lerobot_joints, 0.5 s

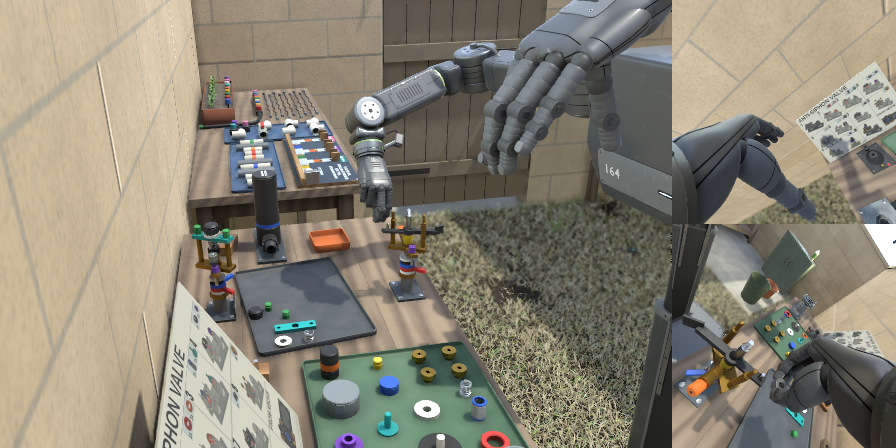R joints 79 85 -93 101 124 -64 -87, 416 -366 1035, 10 0 -99, 3 100 0, 10, tips 13 29 104, 20 50 105, 5 53 105, -8 35 47, -18 35 42. L joints 152 52 -130 84 108 -73 24, 542 339 1389, 0 0 -100, -100 0 0, 81, tips 13 10 103, 18 -89 104, 3 -90 105, -11 -90 102, -24 -88 86. Torso joints 835. Base. Camera 814 705 1522, -25 -88 -40, -96 29 -3
{"right_j1.pos": 79.3, "right_j2.pos": 84.7, "right_j3.pos": -93.3, "right_j4.pos": 100.5, "right_j5.pos": 123.9, "right_j6.pos": -63.8, "right_j7.pos": -87.4, "right_grip.pos": 12, "right_thumb_x.pos": 13.1, "right_thumb_y.pos": 28.9, "right_thumb_z.pos": 104.3, "right_index_x.pos": 20.4, "right_index_y.pos": 50.3, "right_index_z.pos": 105.2, "right_middle_x.pos": 5.4, "right_middle_y.pos": 52.5, "right_middle_z.pos": 105.0, "right_ring_x.pos": -8.1, "right_ring_y.pos": 35.1, "right_ring_z.pos": 47.1, "right_little_x.pos": -18.3, "right_little_y.pos": 35.2, "right_little_z.pos": 42.3, "left_j1.pos": 152.3, "left_j2.pos": 52.4, "left_j3.pos": -130.2, "left_j4.pos": 84.3, "left_j5.pos": 107.8, "left_j6.pos": -72.8, "left_j7.pos": 23.8, "left_grip.pos": 100, "left_thumb_x.pos": 12.6, "left_thumb_y.pos": 10.3, "left_thumb_z.pos": 103.3, "left_index_x.pos": 17.7, "left_index_y.pos": -89.0, "left_index_z.pos": 104.3, "left_middle_x.pos": 3.3, "left_middle_y.pos": -89.5, "left_middle_z.pos": 105.3, "left_ring_x.pos": -10.5, "left_ring_y.pos": -90.1, "left_ring_z.pos": 102.1, "left_little_x.pos": -23.6, "left_little_y.pos": -87.9, "left_little_z.pos": 85.7, "t1.pos": 835.5, "forward.pos": 0.0, "left.pos": 0.0, "turn_left.pos": 0.0}

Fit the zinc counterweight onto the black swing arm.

{"right_j1.pos": 79.3, "right_j2.pos": 84.9, "right_j3.pos": -93.0, "right_j4.pos": 102.0, "right_j5.pos": 123.6, "right_j6.pos": -64.4, "right_j7.pos": -87.9, "right_grip.pos": 0, "right_thumb_x.pos": 13.8, "right_thumb_y.pos": 39.8, "right_thumb_z.pos": 100.6, "right_index_x.pos": 19.2, "right_index_y.pos": 44.7, "right_index_z.pos": 103.4, "right_middle_x.pos": 5.4, "right_middle_y.pos": 47.6, "right_middle_z.pos": 102.8, "right_ring_x.pos": -8.2, "right_ring_y.pos": 34.4, "right_ring_z.pos": 47.9, "right_little_x.pos": -18.0, "right_little_y.pos": 35.2, "right_little_z.pos": 42.2, "left_j1.pos": 152.3, "left_j2.pos": 52.5, "left_j3.pos": -130.2, "left_j4.pos": 84.4, "left_j5.pos": 107.8, "left_j6.pos": -72.8, "left_j7.pos": 23.8, "left_grip.pos": 100, "left_thumb_x.pos": 12.6, "left_thumb_y.pos": 10.3, "left_thumb_z.pos": 103.3, "left_index_x.pos": 17.7, "left_index_y.pos": -89.0, "left_index_z.pos": 104.3, "left_middle_x.pos": 3.3, "left_middle_y.pos": -89.5, "left_middle_z.pos": 105.3, "left_ring_x.pos": -10.5, "left_ring_y.pos": -90.1, "left_ring_z.pos": 102.1, "left_little_x.pos": -23.6, "left_little_y.pos": -87.9, "left_little_z.pos": 85.7, "t1.pos": 835.5, "forward.pos": 0.0, "left.pos": -0.1, "turn_left.pos": 0.0}
